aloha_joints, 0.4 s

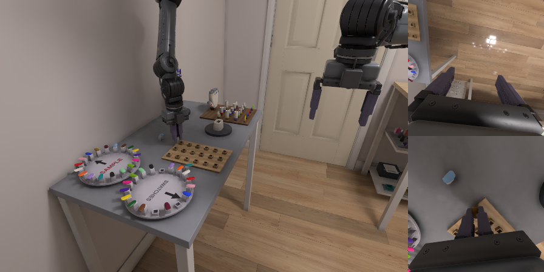R joints -42 51 -20 93 -21 -30 6, 74 -422 41, 0 0 -100, -84 54 0, 13. L joints -3 32 -66 130 45 -103 25, 202 101 265, 0 0 -100, 0 100 0, 94. Torso joints 742. Base. Camera 772 13 477, -81 -36 -47, -40 92 -2
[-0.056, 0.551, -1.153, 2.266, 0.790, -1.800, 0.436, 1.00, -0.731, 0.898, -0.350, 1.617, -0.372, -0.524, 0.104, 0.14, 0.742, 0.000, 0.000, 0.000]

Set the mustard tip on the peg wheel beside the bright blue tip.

[-0.056, 0.553, -1.151, 2.267, 0.790, -1.801, 0.435, 1.00, -0.808, 0.940, -0.234, 1.784, -0.479, -0.614, 0.360, 0.00, 0.742, 0.000, 0.000, 0.000]
